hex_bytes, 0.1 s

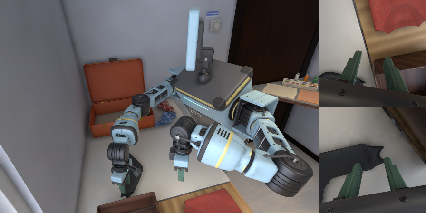R -181 717 528, 0 100 0, -26 0 -97, 40. L 64 572 473, 0 100 0, -19 0 -98, 40. Base. Camera 773, -2 50 86, 100 3 0

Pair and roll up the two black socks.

800801808800800800A2B800800800800800800A29800800800
